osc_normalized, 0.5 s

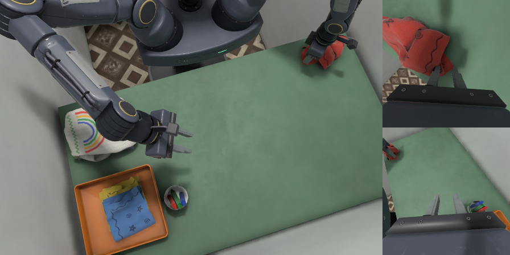R 505 -167 249, 24 59 -77, 93 -37 0, 33. L 278 372 33, 0 0 -100, 69 -73 0, 31. Base. Camera 653 -196 984, -24 7 -97, 29 96 0

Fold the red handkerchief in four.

[0.000, 0.000, 0.000, 0.000, 0.000, 0.000, 0.39, 0.003, -0.002, -0.120, 0.000, 0.000, 0.000, 0.44, 0.000, 0.000, 0.000]
